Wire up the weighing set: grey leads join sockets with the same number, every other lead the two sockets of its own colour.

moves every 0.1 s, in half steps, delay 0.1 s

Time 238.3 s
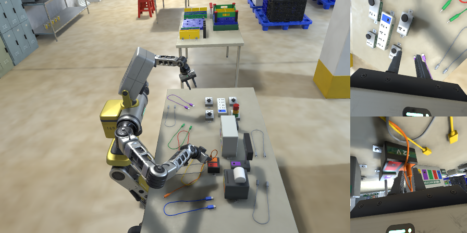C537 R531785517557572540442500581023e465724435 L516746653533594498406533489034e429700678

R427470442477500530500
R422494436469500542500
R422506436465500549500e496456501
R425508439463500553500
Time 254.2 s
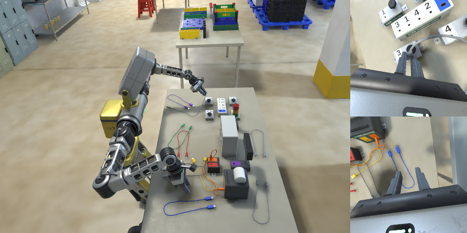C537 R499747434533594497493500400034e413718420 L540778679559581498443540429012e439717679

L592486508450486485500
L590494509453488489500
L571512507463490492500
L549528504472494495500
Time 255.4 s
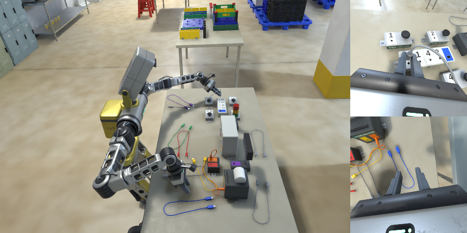C537 R499747434533594497493500400034e413718420 L569782681573561467459500409012e466742666

L500502500
L499506497
L497510495
L495510496
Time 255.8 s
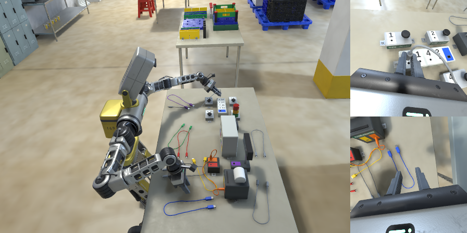C537 R499747434533594497493500400034e413718420 L569782681572561467459500409012e466742666

L495508496
L495508496497500501500
L497510497
L497510497
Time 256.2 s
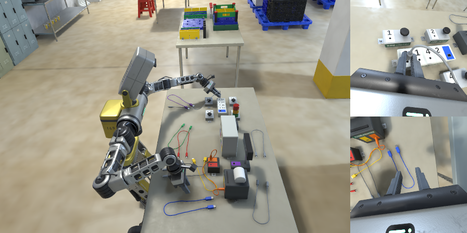C537 R499747434533594497493500400034e413718420 L568784680572561467459500409012e464743666

L497510497
L498510499
L500510500
L500512500
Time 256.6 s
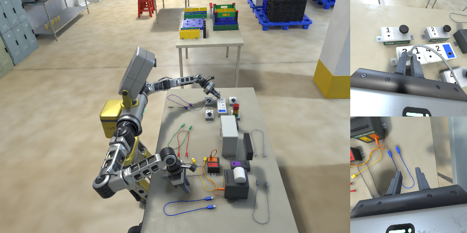C537 R499747434533594497493500400034e413718420 L568786679572561467459499409012e464744666

L500512500
L498514499
L498518499
L498522499
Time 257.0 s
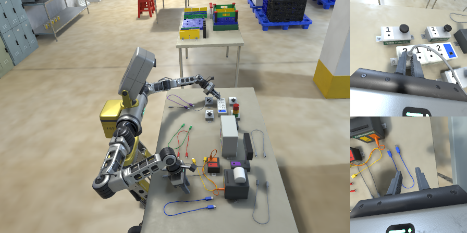C537 R498747434533594497493500400034e413717420 L568787679573560467459499409012e464744665

L498524499
L498528499
L496532499
L496534499
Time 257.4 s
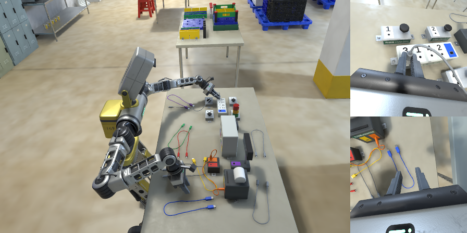C537 R498747434533594497493500400034e413717420 L567788679574559466459499409012e464745665

L496536499
L494536498
L494538498
hold
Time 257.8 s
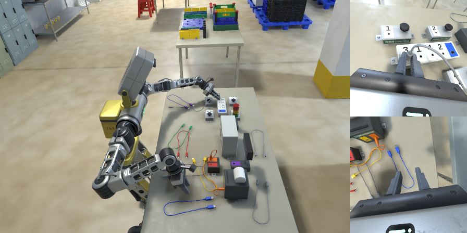C537 R498747433533594497493500400034e413717420 L567789679574558467459500409012e464746665

hold
L498520499
L501504498
L503500499
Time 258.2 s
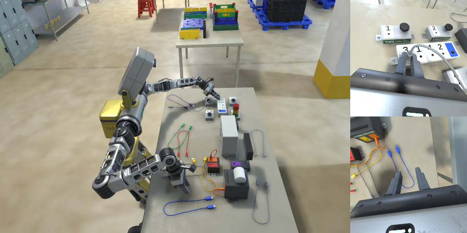C537 R498747434533594497493500400034e413718420 L568789679574559467459500409012e464746665

L500500500501502503511
L500500500
L500500500500500500500
hold
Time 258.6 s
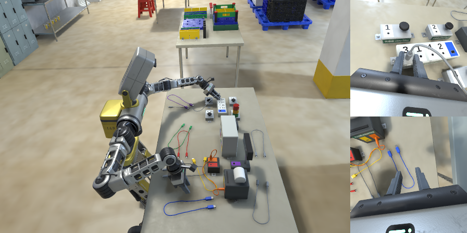C537 R499747434533594497493500400034e414718420 L568789679572561466458499409023e465745665

L497498501
L485490508499498497500
L466476514497498495500
L437464517499498502500
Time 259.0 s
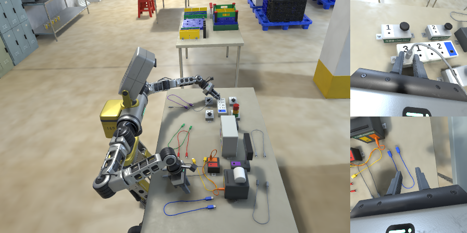C537 R499747434533594497493500400034e414718420 L565788680573560467459499409023e463744666

L415456516502500513500
L399466505505500529500
L390482495509498543500
L387496490511498550500
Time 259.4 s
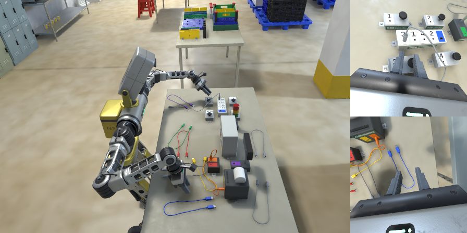C537 R498746434533594497493500400034e414718420 L550780683567567469460497408023e446732677

L388500488511496554500
L390502489513496557500
L391500493515494558500e484444497
L392498494517494556500e489452494
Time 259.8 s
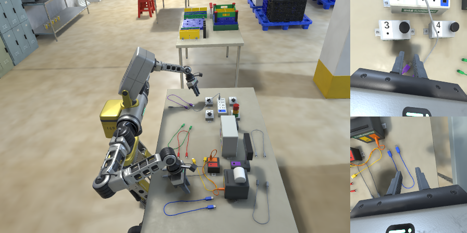C537 R499747434533594497493500400034e413718420 L523780680533592479466490406023e438710679

L392496494517494556500
L391494493519494557500
L391492493520492555500
L386492494520492553500
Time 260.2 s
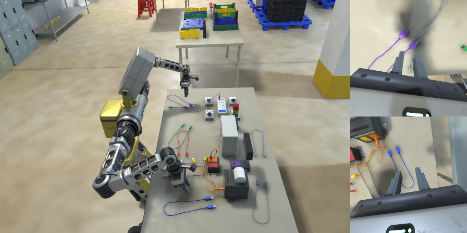C537 R499747434533594497493499400034e413717420 L500778678494600493475491404023e436700677

L386496494521494551500
L397508493519496544500
L415522495514496534500
L446530497510496522500
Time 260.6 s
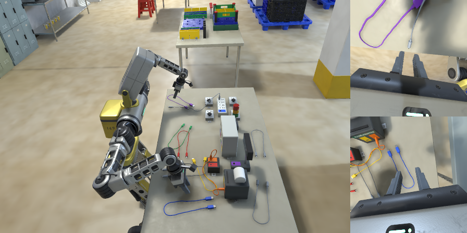C537 R498747434533594497493500400034e413717420 L480778677464593505481497402023e437691675

L475530500506498513500
L492520499
hold
hold
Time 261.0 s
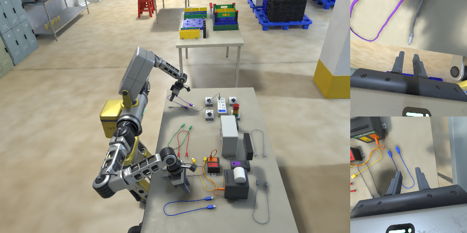C537 R499747434533594497493500400034e413717420 L472784676453588508483500402023e440693675

hold
L496522501
L491544501500498500500
L489556503
L491554501
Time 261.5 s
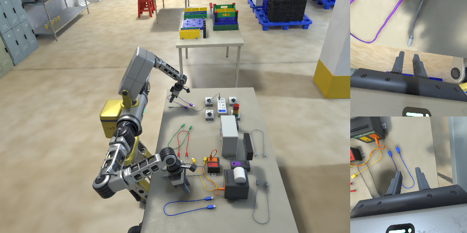C537 R499747434533594497493500400034e413717420 L471788676453588508483500401023e440696676

L493550502500498500500
L496544501
L498534499
L500522500
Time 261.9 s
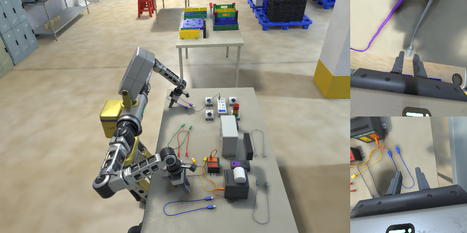C537 R499747434533594497493500400034e413717420 L470799677453588507484500401023e441704678

hold
hold
L500502500498500499477
hold
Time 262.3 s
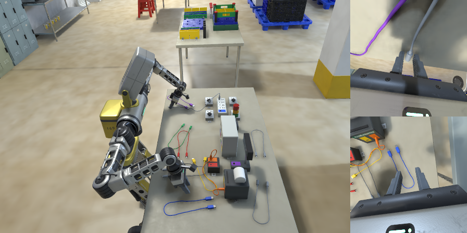C537 R498747434533594497493500400034e413717420 L470802677453588508484500401023e441707678

L498502499500500500500
hold
hold
hold
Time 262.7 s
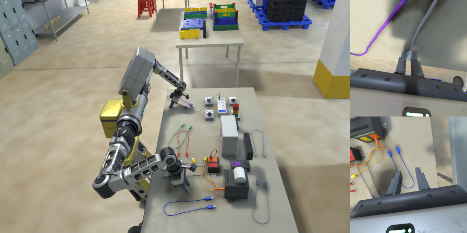C537 R499747434533594497493500400034e413717420 L470802677453588508484500401013e441707678

L503482499
L513458500497500497500
L536438506493502483500
L558434509485504468500
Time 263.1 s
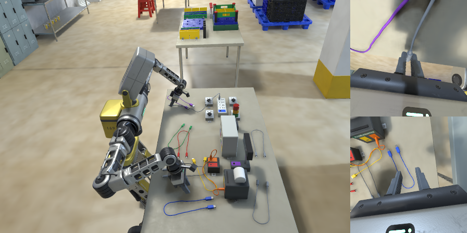C537 R499747434533594497493500400034e413717420 L472796677456589506484499401013e441703678

L581448516480504458500
L597470520477506450500
L601484521476506446500
L599486520478506444500
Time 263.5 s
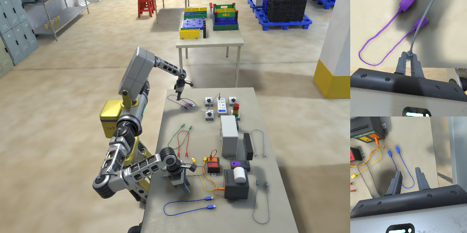C537 R499747434533594497493500400034e413717420 L490787680487599493478490403013e436695676

L597484520481506443500
L597484520482508441500
L595482519482506439500
L595482519484506440500
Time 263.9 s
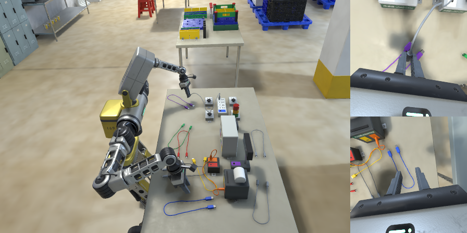C537 R499747434533594497493500400034e413717420 L508784684523595480470487406013e433701678

L594480521486504441500
L596478521485504442500
L597480524489504444500
L594486523490502448500
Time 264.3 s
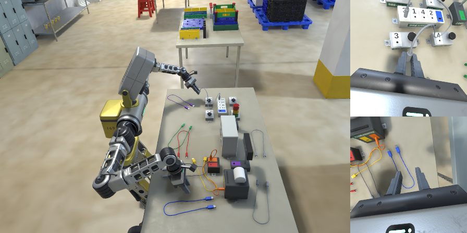C537 R498747434533594497493500400034e413717420 L531779689563570467461492408013e435712679

L576508519491500457500
L554528514494500466500
L529534508498500480500
L512528502499500491500
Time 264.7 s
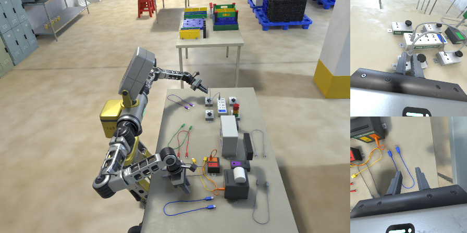C537 R499747434533594497493500400034e413717420 L546782693580547463459499409013e445727678

L502516501
L498508499501500498500
hold
hold
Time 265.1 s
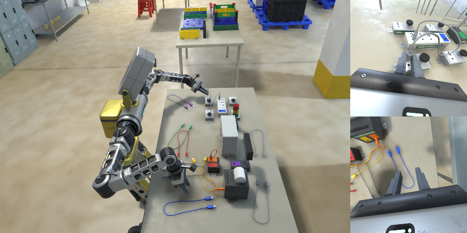C537 R499747434533594497493500400034e413717420 L546785693581545463459500409013e447731676

hold
hold
L501500498
L499504497
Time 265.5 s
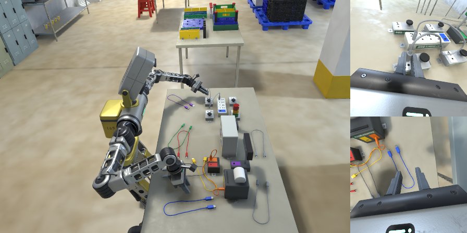C537 R499747434533594497493500400034e413717420 L546785693581545463459500409013e447731676

L497508495
L497510495
L497510495
L497510495
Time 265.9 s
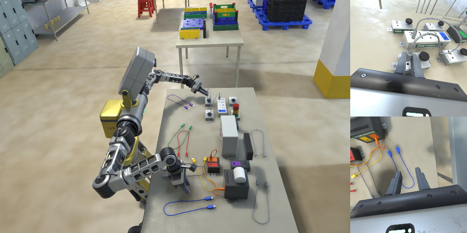C537 R499747434533594497493500400034e413717420 L546786692581545463459500409013e447731676

L497508495
L497508495
L499510496
L499510497
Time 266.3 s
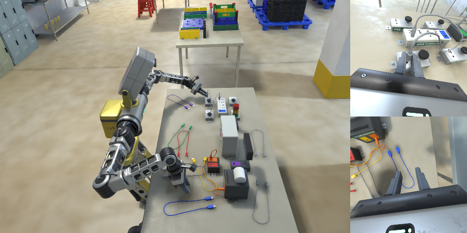C537 R499747434533594497493500400034e413717420 L545788691581545463459500409013e446731676

L500510500
L499510502
L500510500
L500512500
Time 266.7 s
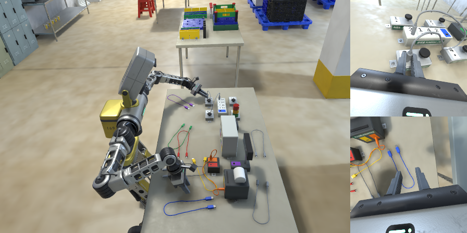C537 R499747434533594497493500400034e413717420 L545790691581545463459500409013e447733676

L498514499
L498516499499500502500
L498520499
L497524497
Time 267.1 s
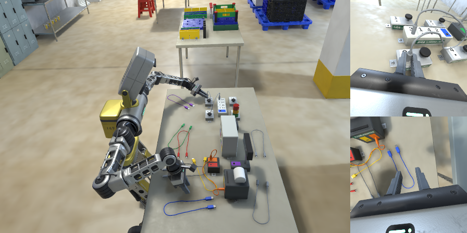C537 R498747434533594497493500400034e413717420 L545791691582544463459500409013e447734676

L497526497
L497530497
L495534496
L495532496
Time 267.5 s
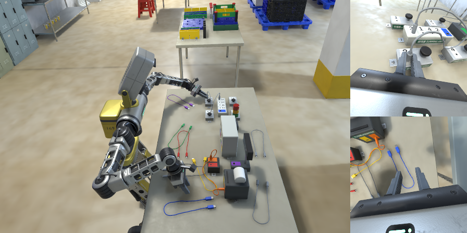C537 R498747434533594497493500400034e413717420 L545792691583543463459500409013e448735675

L495534496
hold
hold
L499518497
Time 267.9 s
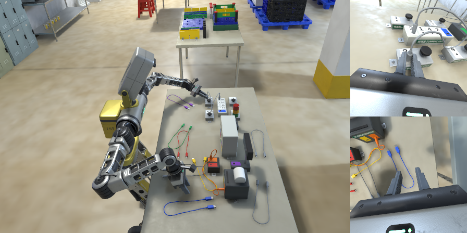C537 R498747433533594497493500400034e413717420 L545792691583542463459500409013e448736675

L501504498
L501500498
L500500500501500503510
hold
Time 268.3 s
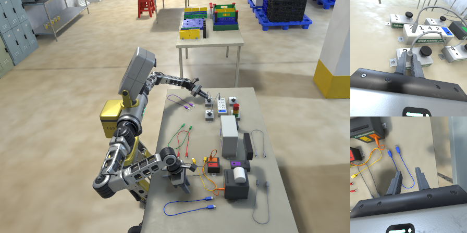C537 R499747434533594497493500400034e414718420 L545792691581545463459500409013e447735676

hold
hold
L498498499
L485488501499500497500
L473476499497500495500
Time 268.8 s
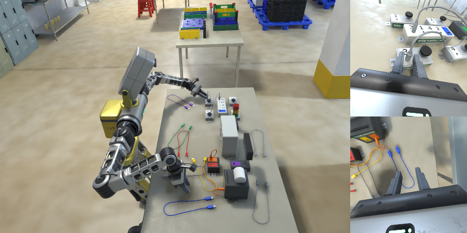C537 R499746434533594497493500400034e413717420 L545792691581545463459500409023e447734676

L469458473501502496500
L476446439508508501509
L485452411516514508500
L497466396522520511500
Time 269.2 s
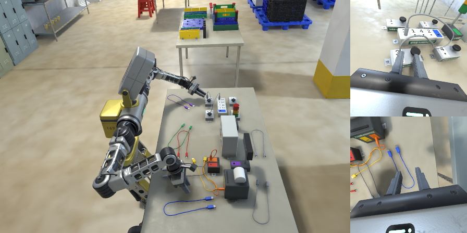C537 R499746434533594497493499400034e414717420 L540784685581544462457502410032e440722679

L502476393524524510500
L502482398524526510500
L499488407523526512500
L499492415522526511500
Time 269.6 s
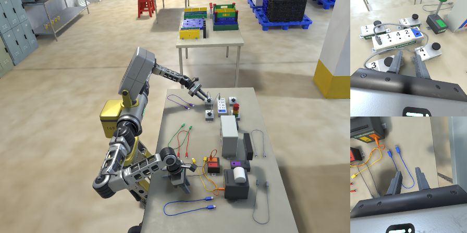C537 R499747434533594497493499400034e413717420 L539778663571557459443513419032e437713679

L496494418520526509500
L492496417520528509500
L488496410522532511500
L485498405523536514500e528578492
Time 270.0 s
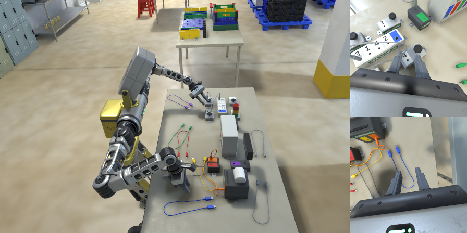C537 R499747434533594497493499400034e413717420 L539777647560567456429520433032e439716679

L483498404525540513500e541584484
L480498401525544513500e558586473
L476500401523544514500
L474500401518546515500
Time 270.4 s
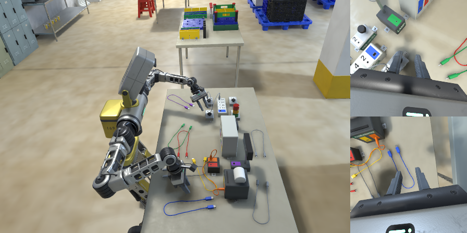C537 R499746434533594497493500400034e413717420 L535776623538581455410522463032e448733676

L471502402516548516500
L469502403514550515500
L467502403512550515500
L466502405509550516500
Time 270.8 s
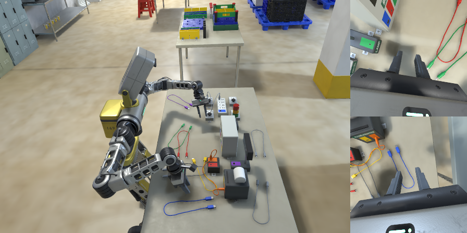C537 R499747434533594497493499400034e413717420 L530776605516589457401515494032e464744665

L464504406507552517500
L462504405504552518500
L462502405501550517500
L459502406498548518500e556496428
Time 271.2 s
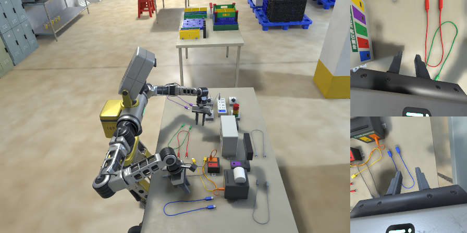C537 R499747434533594497493499400034e413717420 L522777581486592463407501537032e480749650

L457504408496548518500e552482431
L457504408494548519500e548484425
L453504406489546520500e541488421
L451506408489544520500e534492416
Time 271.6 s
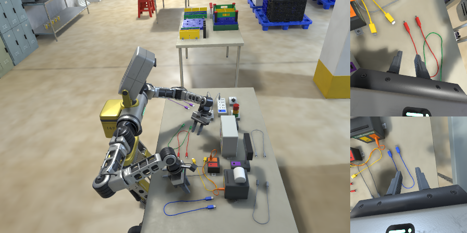C537 R499747434533594497493499400034e413717420 L513777561461587471427491568032e492747634

L446506408487542519500e525498411
L444508408485540520500e520496410
L442512409485538520500e510502406
L437514410485536520500
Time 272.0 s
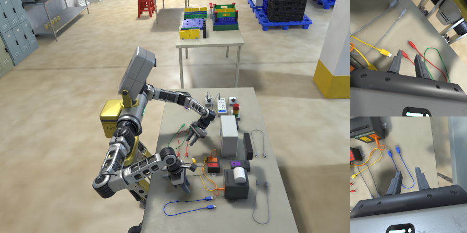C537 R499746434533594497493499400034e413717420 L501779541440577479454489588032e498745615

L432518412485532520500
L430522418484528518500
L432528431486524516500
L439530444487520513500
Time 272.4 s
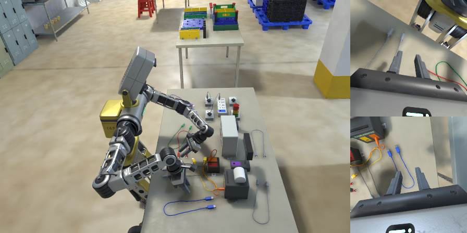C537 R499747434533594497493499400034e413717420 L489782525427567487477493597032e496749594

L453528463491512508500
L470524482494506504500
L487514494
hold
